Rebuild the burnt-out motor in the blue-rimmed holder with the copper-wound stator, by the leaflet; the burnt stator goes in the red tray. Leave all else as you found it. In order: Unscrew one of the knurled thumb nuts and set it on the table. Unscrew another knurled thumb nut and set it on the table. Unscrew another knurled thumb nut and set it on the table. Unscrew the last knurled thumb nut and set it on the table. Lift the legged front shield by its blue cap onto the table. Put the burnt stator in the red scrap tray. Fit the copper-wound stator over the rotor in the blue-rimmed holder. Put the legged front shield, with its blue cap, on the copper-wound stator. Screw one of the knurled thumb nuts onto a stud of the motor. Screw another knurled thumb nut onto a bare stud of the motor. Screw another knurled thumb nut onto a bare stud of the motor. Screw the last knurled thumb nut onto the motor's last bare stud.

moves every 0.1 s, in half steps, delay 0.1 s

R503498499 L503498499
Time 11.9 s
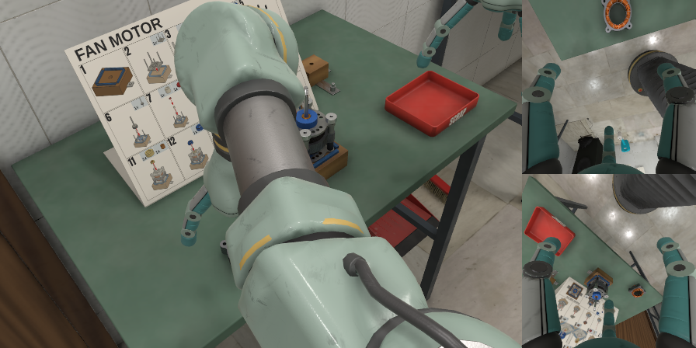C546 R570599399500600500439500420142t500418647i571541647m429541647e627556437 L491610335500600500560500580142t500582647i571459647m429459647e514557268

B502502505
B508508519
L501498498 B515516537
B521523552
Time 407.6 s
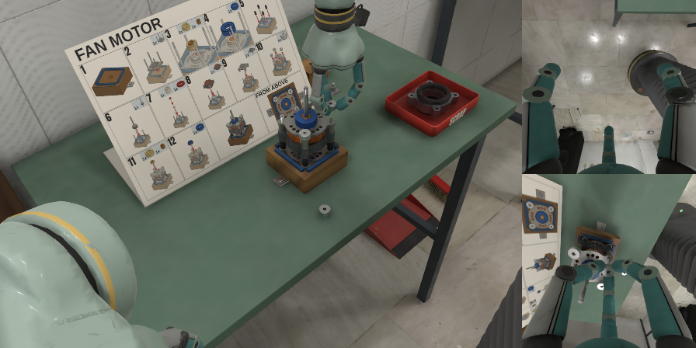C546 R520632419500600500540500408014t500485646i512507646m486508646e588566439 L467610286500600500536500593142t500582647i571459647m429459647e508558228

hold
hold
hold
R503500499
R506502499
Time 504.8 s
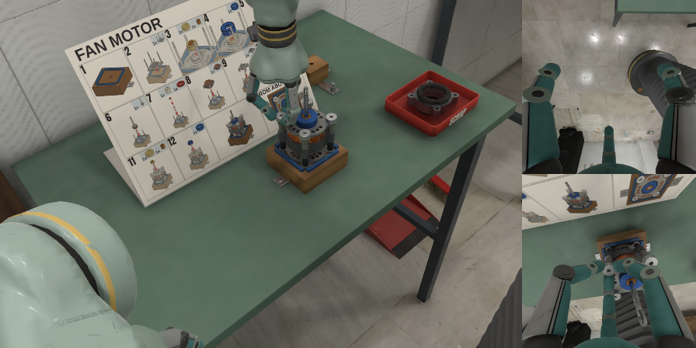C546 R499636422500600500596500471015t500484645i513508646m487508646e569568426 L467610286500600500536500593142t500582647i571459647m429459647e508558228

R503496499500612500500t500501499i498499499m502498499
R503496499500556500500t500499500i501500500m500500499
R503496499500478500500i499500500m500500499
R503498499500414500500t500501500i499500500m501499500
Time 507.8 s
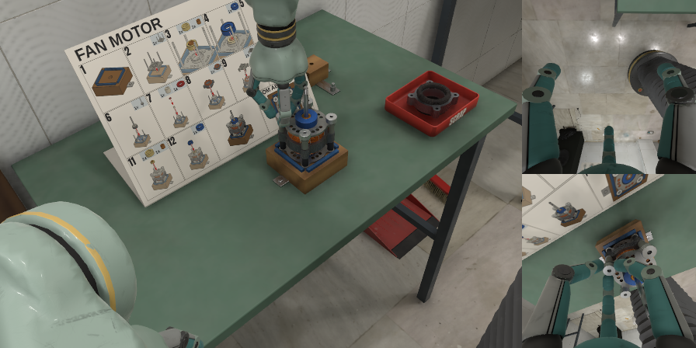C546 R499636422500600500599500483018t500483646i515508646m485507646e569568426 L467610286500600500536500593142t500582647i571459647m429459647e508558228

R503496499502350501500t500502501i501500500m500502500
R503496499502390501500t500503501
R503498499500444500500t500499500i500499500m501501500
R506498499500522500500t500502498i495497498m506497498
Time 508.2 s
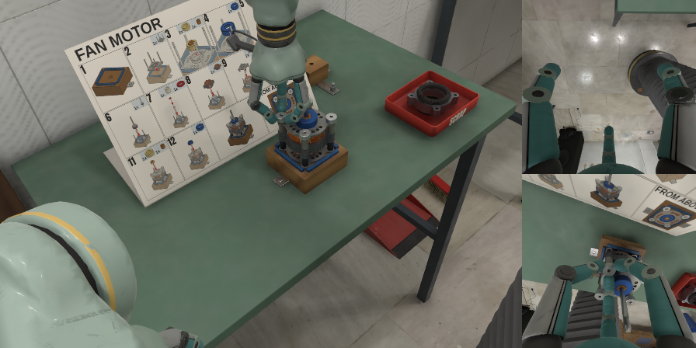C546 R499636422500600500590500545018t500484647i515508646m484509646e569567426 L467610286500600500536500593142t500582647i571459647m429459647e508558228

R504498500500586500500t500505497i491495496m510495496
R504498500499630502500t500503499i495498498m505497498
R503498499499650502500t500503499i494498498m505497498
R503498499499658502500t500504498i493498497m506496497
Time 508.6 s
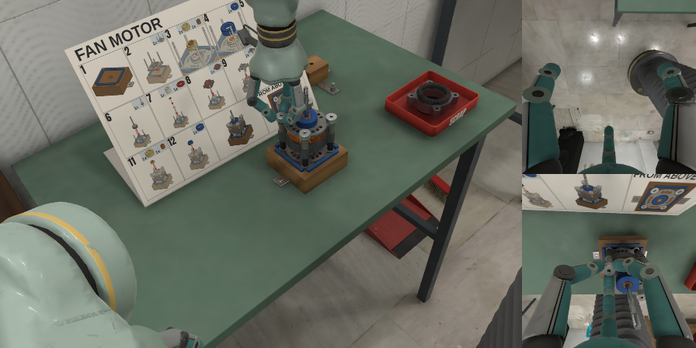C546 R499636422500600500600500503015t500484646i514506646m487508646e569567426 L467610286500600500536500593142t500582647i571459647m429459647e508558228

R503498499498652499500i494498497m505497497
R503498499498612499500t500501499i498499499m502499499
R503496499500556500500t500499500i501500500m499500500
R503496499500478500500i501501500m499500500
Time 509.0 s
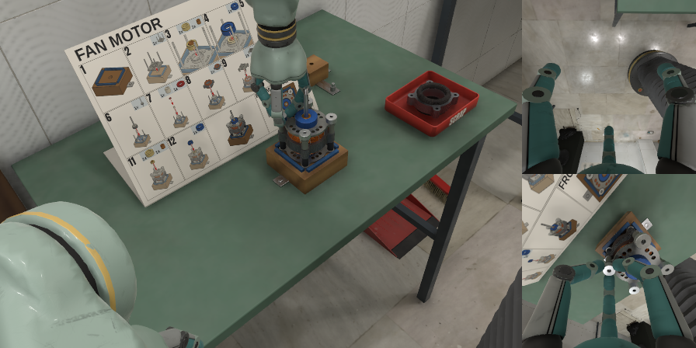C546 R499636422500600500574500433017t500483646i515506646m486509646e570568426 L467610286500600500536500593142t500582647i571459647m429459647e508558228

R503498499500414500500
R503498499500370500500
R503498499502350501500
R503496499502342501500
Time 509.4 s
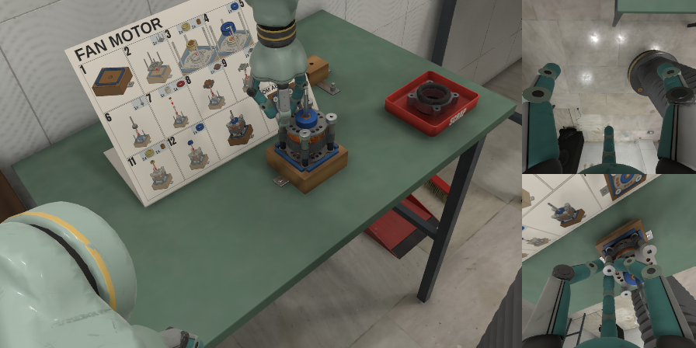C546 R499636422500600500598500482018t500483646i516508646m485508646e569568426 L467610286500600500536500593142t500582647i571459647m429459647e508558228

R504496498502348501500t500502501i501501501m500501501
R503496499500388500500t500503501i501502501
R504498500500444500500t500504500m500501500
R504498500500522500500t500501500i499500500m502499500
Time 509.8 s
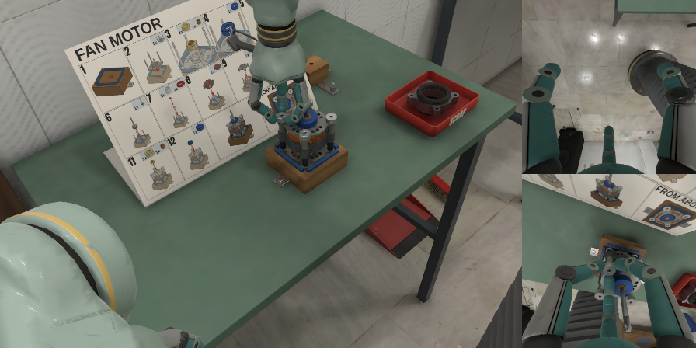C546 R499636422500600500588500547018t500485647i516509647m484509647e569567426 L467610286500600500536500593142t500582647i571459647m429459647e508558228

R504498500500588500500t500504498i494497497m507497497
R504498500500630500500t500507496i489494495m511494495
R504498500500650500500t500509496i489494495m511493494
R504498500500658500500t500509496i489494495m510492494e492506495
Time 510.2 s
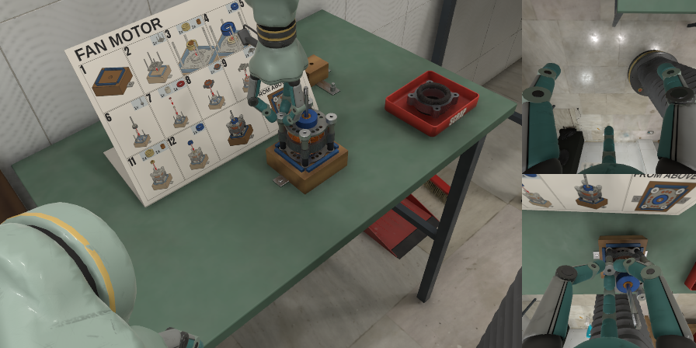C546 R499636422500600500600500503015t500485646i514508646m487508646e569567426 L467610285500600500536500593142t500582647i571459647m429459647e508558228

R504498500499652502500t500507496i492496496m508494495
R504496500500612500500t500502499i498499499m503498499
R503496499500556500500t500499500i501501500m500501500
R503496499500478500500t500498500i502501500m499502500
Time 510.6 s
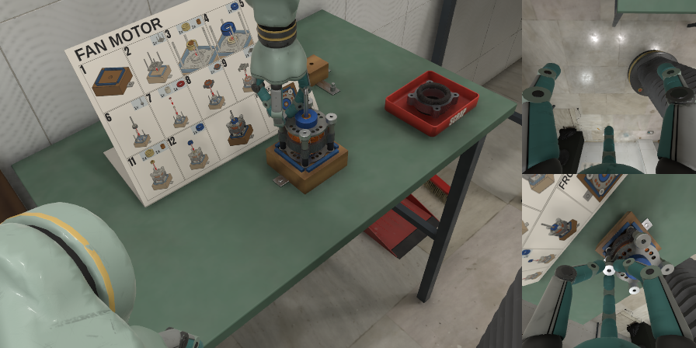C546 R499636422500600500574500433016t500484647i514508646m486509647e570568426 L467610285500600500536500593142t500582647i571459647m429459647e508558228

R503498499500414500500
R503498499500370500500
R503498499500350500500
R503496499500342500500i499499500
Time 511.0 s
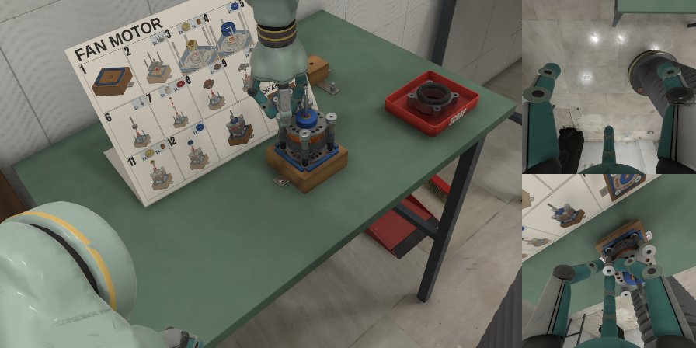C546 R499636422500600500596500472019t500483646i516509646m486510646e569567426 L467610286500600500536500593142t500582647i571459647m429459647e508558228

R503496499500348500500i498499501m503497500
R503498499500388500500i497499501
R503498499499444502500i496498500m504497500
R503498499499522502500t500502499i497498498m503498498
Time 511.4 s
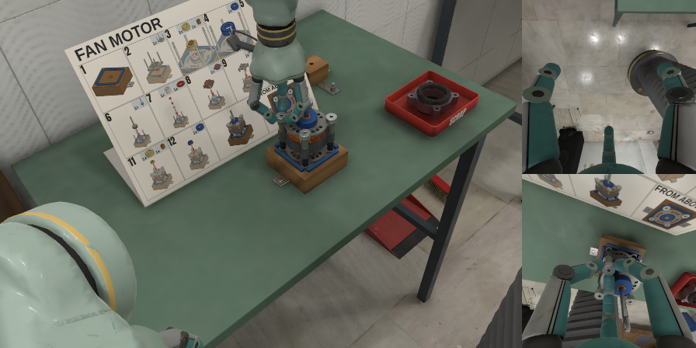C546 R499636422500600500589500545017t500483646i514509647m486508647e569567426 L467610285500600500536500593142t500582647i571459647m429459647e508558228

R503498499500586500500t500505498i493496496m507496496
R503498499500630500500t500509496i489493493m512494493
R503498499500650500500i488494493m512493493
R503498499500658500500
